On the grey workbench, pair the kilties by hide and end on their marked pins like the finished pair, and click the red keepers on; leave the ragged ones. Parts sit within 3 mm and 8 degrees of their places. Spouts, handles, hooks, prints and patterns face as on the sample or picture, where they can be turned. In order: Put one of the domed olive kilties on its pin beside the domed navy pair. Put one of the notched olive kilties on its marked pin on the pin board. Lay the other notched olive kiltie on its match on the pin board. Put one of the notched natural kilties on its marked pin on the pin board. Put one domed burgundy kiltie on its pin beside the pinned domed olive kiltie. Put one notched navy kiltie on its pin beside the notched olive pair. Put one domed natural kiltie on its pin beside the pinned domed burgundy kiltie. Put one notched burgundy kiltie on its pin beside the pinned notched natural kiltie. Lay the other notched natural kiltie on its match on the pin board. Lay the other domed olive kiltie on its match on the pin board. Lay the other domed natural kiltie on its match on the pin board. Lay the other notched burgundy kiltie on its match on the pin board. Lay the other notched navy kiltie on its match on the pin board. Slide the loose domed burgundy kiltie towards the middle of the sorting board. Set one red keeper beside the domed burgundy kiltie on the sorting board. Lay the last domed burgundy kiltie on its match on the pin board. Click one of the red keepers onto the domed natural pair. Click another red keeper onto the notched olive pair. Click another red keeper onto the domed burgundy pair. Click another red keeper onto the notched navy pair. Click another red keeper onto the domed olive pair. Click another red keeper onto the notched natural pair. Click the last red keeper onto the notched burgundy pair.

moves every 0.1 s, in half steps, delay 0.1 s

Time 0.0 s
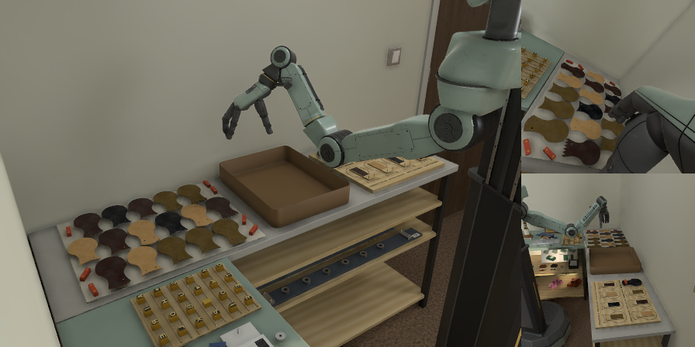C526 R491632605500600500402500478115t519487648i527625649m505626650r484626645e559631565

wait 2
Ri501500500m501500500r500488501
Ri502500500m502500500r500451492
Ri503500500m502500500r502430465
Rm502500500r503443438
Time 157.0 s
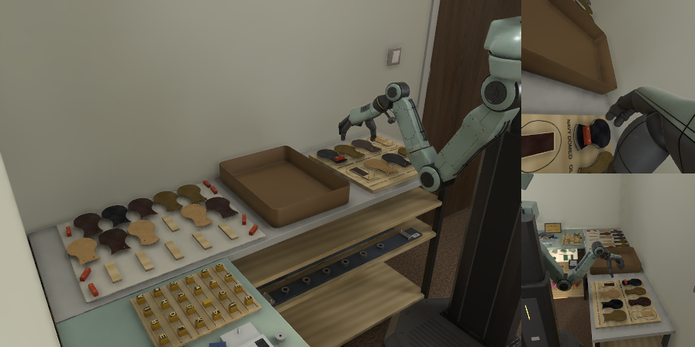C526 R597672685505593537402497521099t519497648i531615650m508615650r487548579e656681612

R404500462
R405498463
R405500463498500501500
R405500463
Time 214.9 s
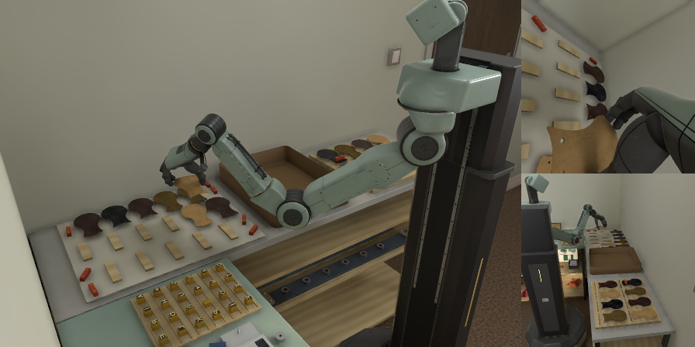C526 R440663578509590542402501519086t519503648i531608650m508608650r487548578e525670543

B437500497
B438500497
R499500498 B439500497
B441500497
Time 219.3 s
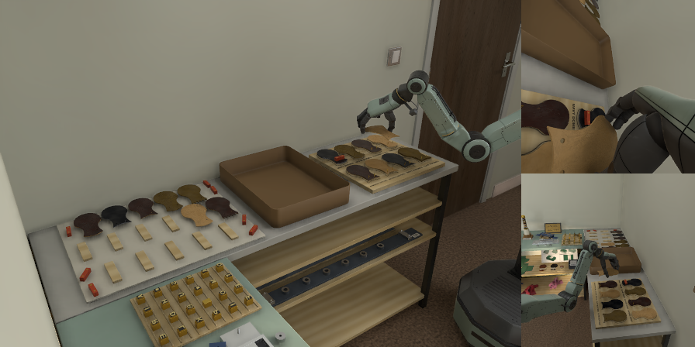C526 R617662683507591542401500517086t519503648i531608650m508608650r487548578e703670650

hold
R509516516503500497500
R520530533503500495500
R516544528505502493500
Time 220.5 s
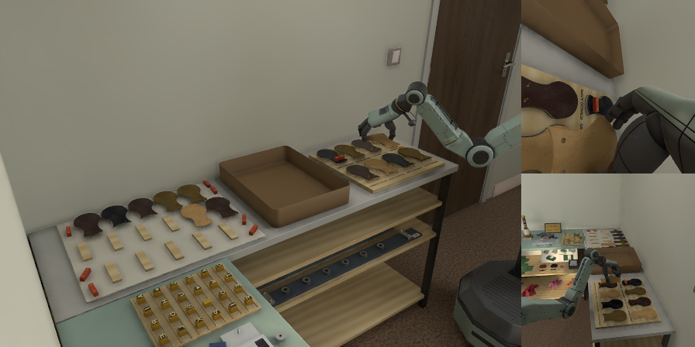C526 R621674688512589545402504518086t519503648i531608650m508608650r487548578e708676651

R507572502495502507500
R504578502495502507500
R501572502
R500554500498500501500
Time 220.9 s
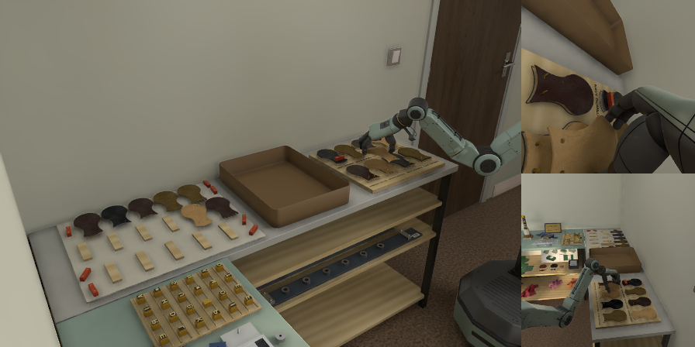C526 R622692689508590542402500519086t519503648i531608650m508608650r487548578e717685651

R502534499
R502516499
R500506500
hold
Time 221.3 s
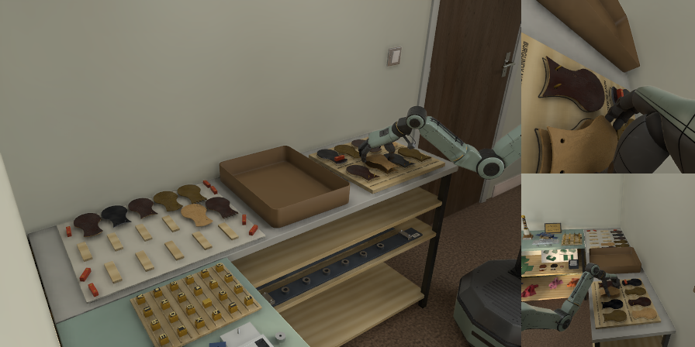C526 R622698688508591541402500519086t519503648i531608650m508608650r487548578e721689650

R501500502
hold
R501502502500502500500
R500504503
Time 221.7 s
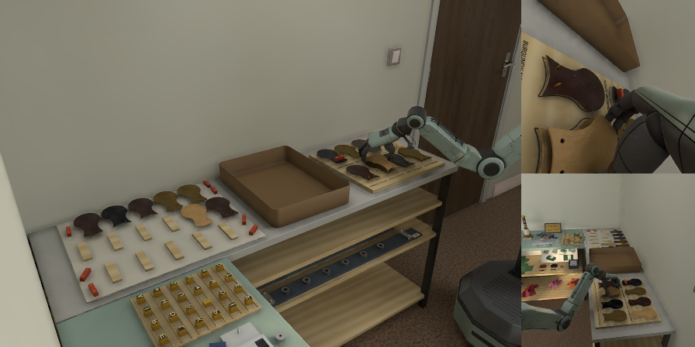C526 R623698689508591541402500519086t519503648i531608650m508608650r487548578e721689650

R498508501
R500510500
R502512499
R502510499
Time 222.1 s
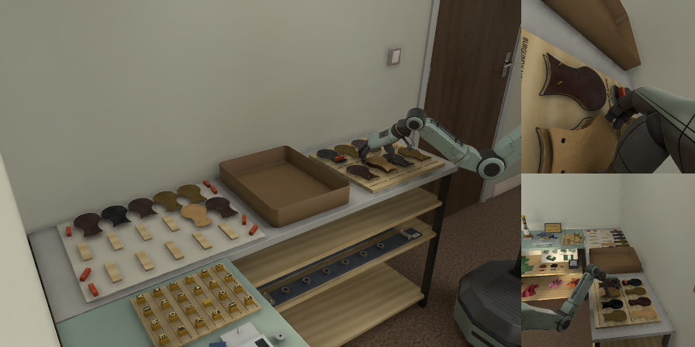C526 R623700689508591541402500520086t519503648i531608650m508608650r487548578e721689650

hold
R499502498
hold
hold
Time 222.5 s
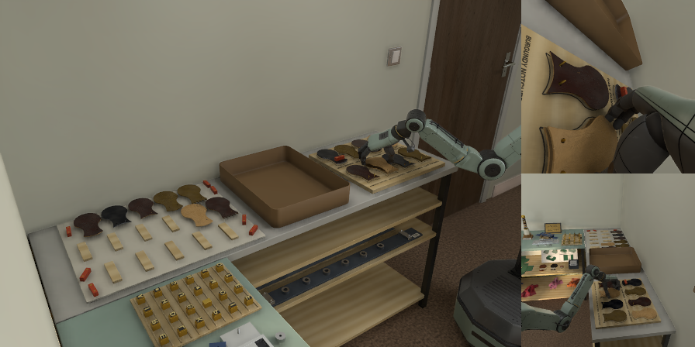C526 R622702689508591541402500520086t519503648i531608650m508608650r487548578e722690650

R501500502498502504500t501501500i500499500
R500500503497502505500
R500502503497500505500t500499500i500501500
R500502503497500505500m500501500
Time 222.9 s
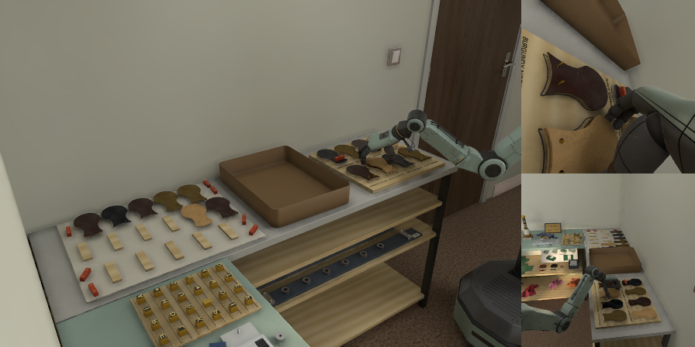C526 R622702689506592540402497521088t519502648i531609650m508608650r487548578e723690650

R500500503i500501500m500502500
R500494500t499500500m500502500
R500482500t500498500i500503500m500504500
R500466500t500499500i500502500m500502500
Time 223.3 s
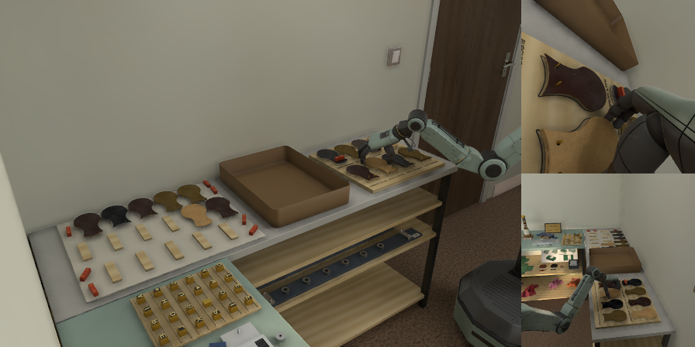C526 R622702689504592539402496521091t519500648i531611650m508610650r487548578e724691651

R501442504t500496500i500504500m500504500
R499424511t500497500m500504500r500500501
R498418531m500503500
R495420552497500500500t501500500r500500501
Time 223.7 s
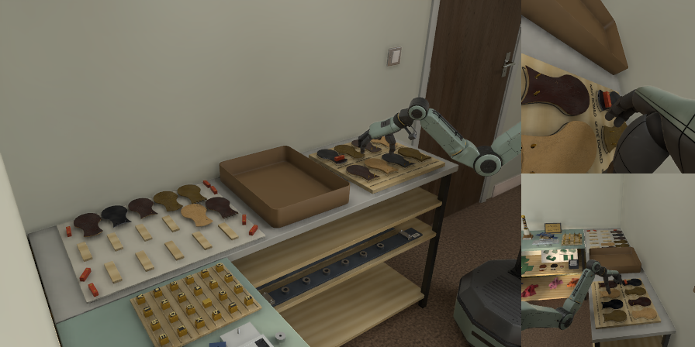C526 R622687691504592539402495521100t519496648i531615650m508615650r487548578e719686652

R490434574r500500501
R491452590
R490470596
R489480594
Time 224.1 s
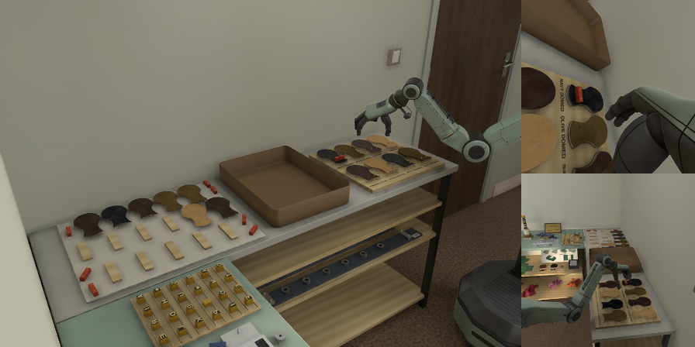C526 R620674709505593537402496521100t519496648i531615650m508615650r487548580e711676662

R491490579498500501500
R496496559
R498498531
R499500508
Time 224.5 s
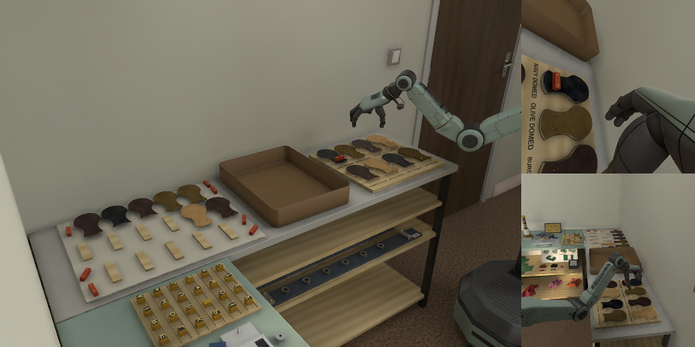C526 R618672724505593536402497521100t519497648i531615650m508615650r487548580e709669673

hold
hold
R500500500500502500500
hold
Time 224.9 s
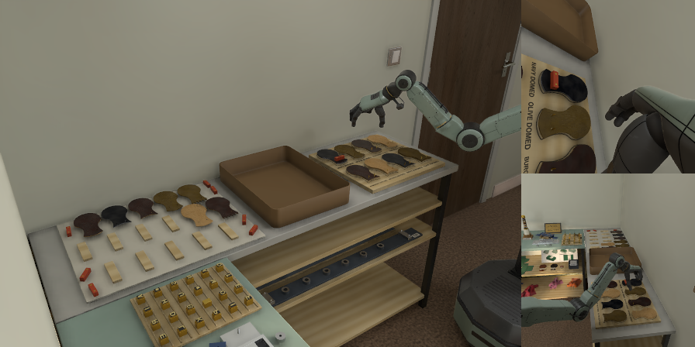C526 R618672725504593537402496521100t519497648i531615650m508615650r487548580e709669673

hold
B503500501
B507500500
R499500498 B512500500
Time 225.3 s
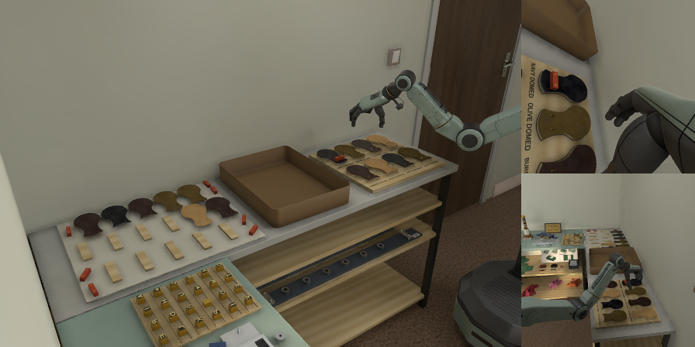C526 R618672724504593537402496522100t519497648i531615650m508615650r487548580e709669673

B516500500
B520500500
B523500499
B527500499
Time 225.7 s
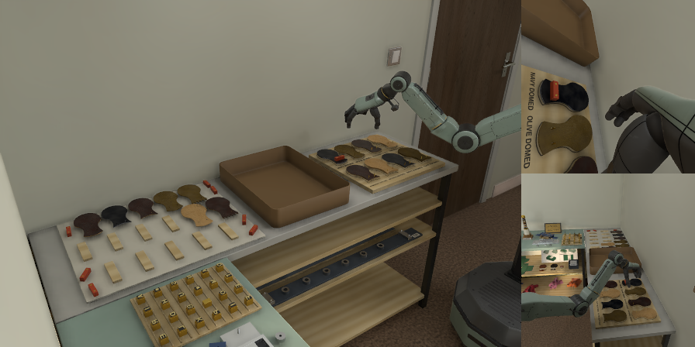C526 R612672721504593537402496522100t519497648i531615650m508615650r487548580e703669669

B530500499
B534500499
B537500500
B540500500
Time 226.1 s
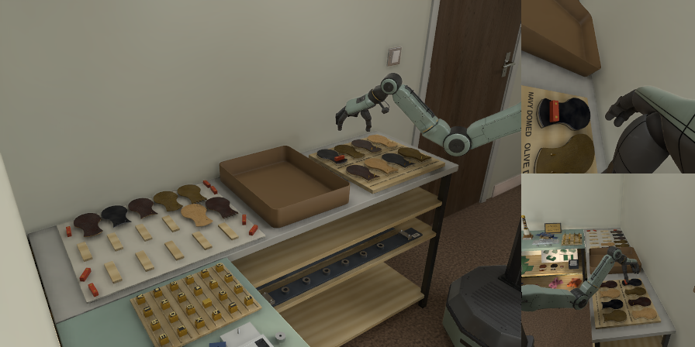C526 R599672713505593537403496522100t519497648i531615650m508615650r487548580e692669662

B543500499
B547500499
B549500499
B552500499
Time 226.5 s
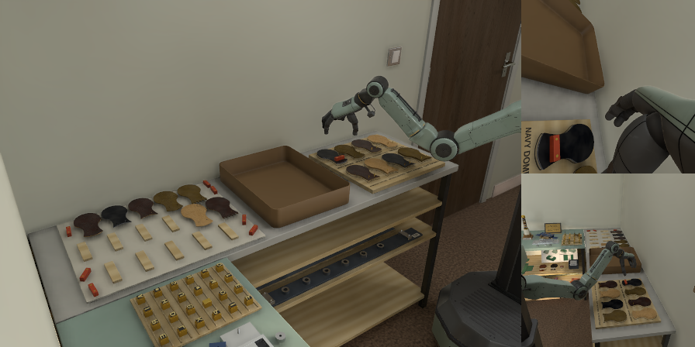C526 R585672704505593537403496522100t519497648i531615650m508615650r487548580e676669652

B554500499
B556500499
B558500499
B560500499
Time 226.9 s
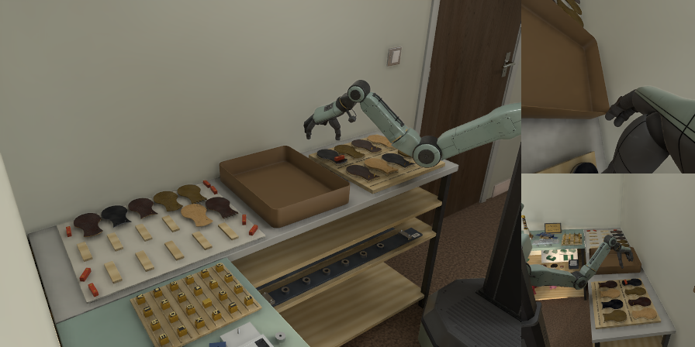C526 R562672690505593537403496522100t519497648i531615650m508615650r487548580e656669639

B562500499
B563500499
B564500499
B565500499
